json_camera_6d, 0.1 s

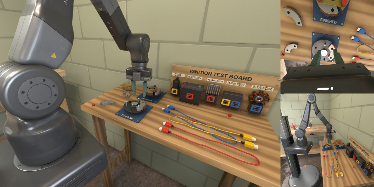R -5 -1 618, 0 90 43, 96 12 -25, 41. Camera 354, 1 -90 -43
{"arm": {"position": [-0.005, -0.001, 0.618], "rotation": [0.276, -0.408, 0.870, 0.961, 0.120, -0.248], "gripper": 0.041}}

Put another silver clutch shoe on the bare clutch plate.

{"arm": {"position": [-0.026, -0.021, 0.659], "rotation": [0.096, -0.427, 0.899, 0.995, 0.050, -0.082], "gripper": 0.042}}
